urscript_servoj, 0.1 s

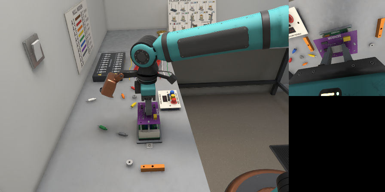R joints -1 -1 107 0 74 -21, 637 9 907, 0 0 -100, -37 93 0, 31. Base. Camera 422 576 1372, 31 -77 -56, -94 -35 -4
servoj([-0.0155, -0.0205, 1.8610, -0.0005, 1.2996, -0.3658])
rq_move(184)
set_base([0.000, 0.000, 0.0000])

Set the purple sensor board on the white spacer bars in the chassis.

servoj([-0.0163, -0.0092, 1.9051, -0.0004, 1.2448, -0.3650])
rq_move(206)
set_base([0.000, 0.000, -0.0003])
